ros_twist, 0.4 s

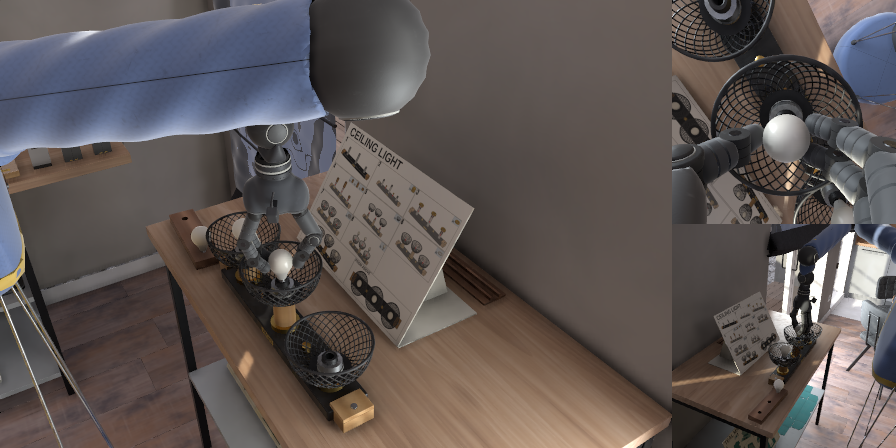R 565 -225 181, 1 0 -100, -83 56 -1, 36, tips 0 -30 177, 15 29 178, -15 29 178. Base. Camera 179 -1085 877, 42 72 -55, 86 -51 -2

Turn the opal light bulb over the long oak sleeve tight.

twist: {linear: {x: -0.003, y: -0.002, z: -0.002}, angular: {x: 0.02, y: 0.01, z: -1.80}}
gripper: {position: 0.021}
thumb: {thumb_x: 0.000, thumb_y: 0.000, thumb_z: 0.000}
index: {index_x: 0.000, index_y: 0.000, index_z: 0.000}
middle: {middle_x: 0.000, middle_y: 0.000, middle_z: 0.000}
cmd_vel: {linear: {x: 0.000, y: 0.000}, angular: {z: 0.000}}
